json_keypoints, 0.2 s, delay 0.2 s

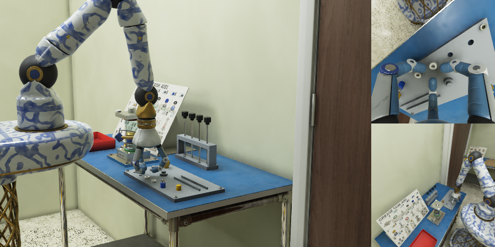R 357 -127 23, 0 0 -100, 90 44 0, 30, tips 0 -23 133, 20 12 133, -20 11 133. Base. Camera -327 -1491 472, 51 84 -19, 85 -52 0
{"arm": {"points": [358.0, -126.9, 142.8, 335.1, -137.4, 22.9, 379.7, -115.6, 22.7], "thumb": [0.0, -22.8, 132.8], "index": [19.8, 11.7, 133.1], "middle": [-19.9, 11.0, 132.9]}, "base": [0.0, 0.0, 0.000]}

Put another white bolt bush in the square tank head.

{"arm": {"points": [358.3, -127.1, 126.9, 335.9, -136.8, 6.8, 380.6, -115.0, 7.0], "thumb": [0.0, -23.3, 132.8], "index": [19.8, 11.7, 133.0], "middle": [-20.0, 11.0, 132.8]}, "base": [0.0, 0.1, 0.000]}
